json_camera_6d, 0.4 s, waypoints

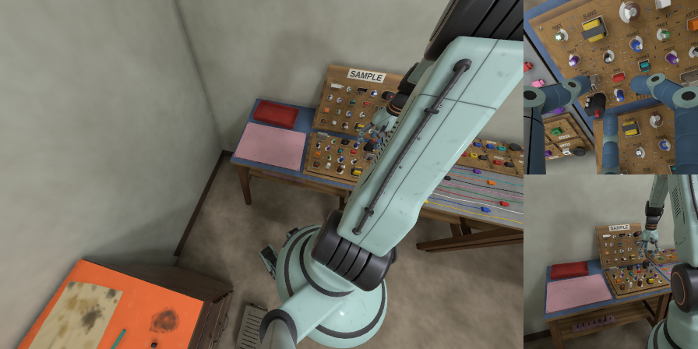R 438 -138 701, 2 47 88, -43 -79 43, 47, tips 0 -31 146, 27 16 146, -27 16 146. Base. Head -32 61. Camera 728, 0 -48 -87
{"arm": {"position": [0.438, -0.138, 0.701], "rotation": [-0.905, 0.383, -0.186, -0.426, -0.794, 0.434], "gripper": 0.047, "thumb": [0.000, -0.031, 0.146], "index": [0.027, 0.016, 0.146], "middle": [-0.027, 0.016, 0.146]}, "base": [0.000, 0.000, 0.000], "head": [-0.557, 1.065]}

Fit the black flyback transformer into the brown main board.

{"arm": {"position": [0.379, -0.115, 0.637], "rotation": [-0.812, 0.514, -0.277, -0.584, -0.710, 0.394], "gripper": 0.047, "thumb": [0.000, -0.031, 0.146], "index": [0.027, 0.016, 0.146], "middle": [-0.027, 0.015, 0.146]}, "base": [0.000, 0.000, 0.000], "head": [-0.557, 1.063]}
